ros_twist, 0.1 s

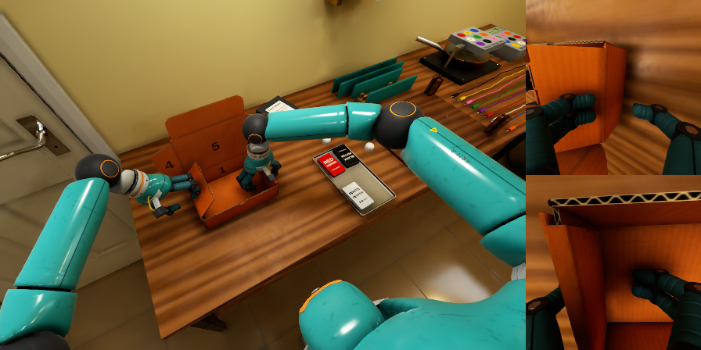R 549 -109 3, 0 -2 -100, 5 100 -2, 46, tips 0 -32 129, 12 31 131, -12 31 131. L 568 114 70, -4 -49 -87, 5 87 -49, 44, tips 0 32 130, 12 -29 130, -12 -29 130. Base. Camera 188 101 631, 49 -30 -82, -54 -84 -1

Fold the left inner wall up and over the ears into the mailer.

right_twist: {linear: {x: 0.000, y: 0.000, z: 0.000}, angular: {x: 0.00, y: 0.00, z: 0.00}}
right_gripper: {position: 0.052}
right_thumb: {thumb_x: 0.000, thumb_y: 0.000, thumb_z: 0.000}
right_index: {index_x: 0.000, index_y: 0.000, index_z: 0.000}
right_middle: {middle_x: 0.000, middle_y: 0.000, middle_z: 0.000}
left_twist: {linear: {x: -0.010, y: -0.074, z: -0.061}, angular: {x: 0.24, y: 0.01, z: 0.00}}
left_gripper: {position: 0.046}
left_thumb: {thumb_x: 0.000, thumb_y: 0.000, thumb_z: 0.000}
left_index: {index_x: 0.000, index_y: 0.000, index_z: 0.000}
left_middle: {middle_x: 0.000, middle_y: 0.000, middle_z: 0.000}
cmd_vel: {linear: {x: 0.000, y: 0.000}, angular: {z: 0.00}}
